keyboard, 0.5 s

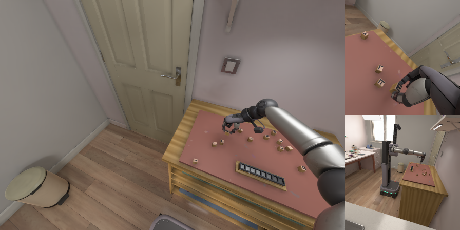R 280 492 378, 3 100 -8, -85 6 52, 9, tips 12 23 104, 13 53 106, 6 36 61, -8 34 54. Base. Head 23 45. Camera 1436, 0 71 71, 100 0 0

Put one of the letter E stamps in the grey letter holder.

> d34 s89 k3 q48 l4 x2 ring 0 0 1
